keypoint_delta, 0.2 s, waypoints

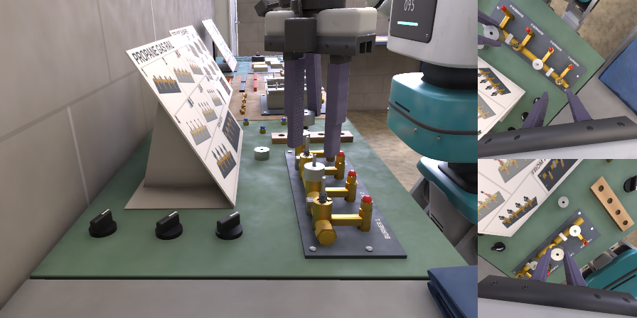R 120 182 679, 8 99 -9, 81 -1 59, 31. L 94 169 474, 1 100 -1, 72 -1 -70, 47. Base. Camera 316, -1 37 93, 100 3 0

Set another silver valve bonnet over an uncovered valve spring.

R508497472526499517474500482 L501500499498500503498499503 B500500500
